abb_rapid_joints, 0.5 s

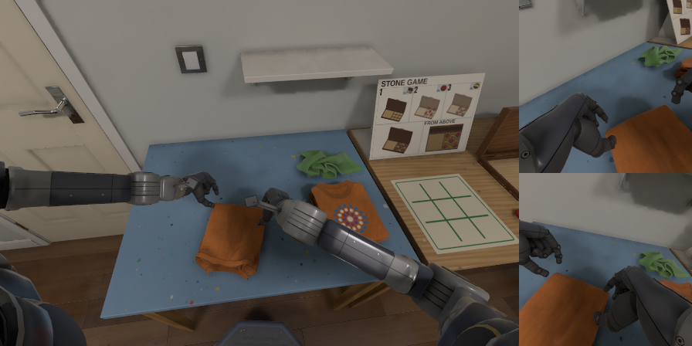R joints 40 39 -95 111 10 -72 83, 438 9 890, 4 41 -91, 99 -11 -1, 26, tips 15 19 124, 15 75 126, 6 44 74, -10 40 66, -21 39 60. L joints 52 94 -131 100 33 -11 99, 492 160 878, -5 -40 -91, -99 13 0, 18, tips 15 -24 124, 15 -70 125, 7 -43 74, -10 -40 66, -22 -39 59. Torso joints 603. Base. Camera 111 3 1460, 64 2 -77, 4 -100 0
T_ROB_R: MoveAbsJ [39.8,39.0,-94.8,111.0,9.7,-72.5,83.2], vmax, fine, tool0;
T_ROB_R: g_MoveTo 26.0;
T_ROB_R: Set_thumb [15.0,18.6,124.3];
T_ROB_R: Set_index [15.1,75.3,125.5];
T_ROB_R: Set_middle [6.4,44.0,73.8];
T_ROB_R: Set_ring [-9.8,40.0,66.1];
T_ROB_R: Set_little [-21.3,39.5,59.6];
T_ROB_L: MoveAbsJ [51.7,94.2,-130.9,100.3,33.3,-11.0,98.6], vmax, fine, tool0;
T_ROB_L: g_MoveTo 17.9;
T_ROB_L: Set_thumb [15.0,-23.8,124.3];
T_ROB_L: Set_index [14.9,-70.1,125.1];
T_ROB_L: Set_middle [6.7,-43.2,73.7];
T_ROB_L: Set_ring [-9.9,-39.9,65.7];
T_ROB_L: Set_little [-21.8,-39.5,59.1];
Set_torso [602.8];
Set_base [0.0,0.0,0.0];

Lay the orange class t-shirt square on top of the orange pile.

T_ROB_R: MoveAbsJ [37.2,41.1,-91.0,103.6,12.9,-67.0,80.9], vmax, fine, tool0;
T_ROB_R: g_MoveTo 25.8;
T_ROB_R: Set_thumb [15.2,18.8,124.3];
T_ROB_R: Set_middle [6.3,43.8,73.2];
T_ROB_R: Set_ring [-9.8,39.9,65.4];
T_ROB_R: Set_little [-21.2,39.2,59.5];
T_ROB_L: MoveAbsJ [51.7,94.3,-130.9,100.4,33.3,-11.0,98.6], vmax, fine, tool0;
T_ROB_L: g_MoveTo 17.6;
T_ROB_L: Set_thumb [14.9,-23.9,124.3];
T_ROB_L: Set_index [14.9,-69.5,124.9];
T_ROB_L: Set_middle [6.7,-43.3,73.9];
T_ROB_L: Set_ring [-9.9,-39.9,65.2];
T_ROB_L: Set_little [-21.3,-39.7,58.3];
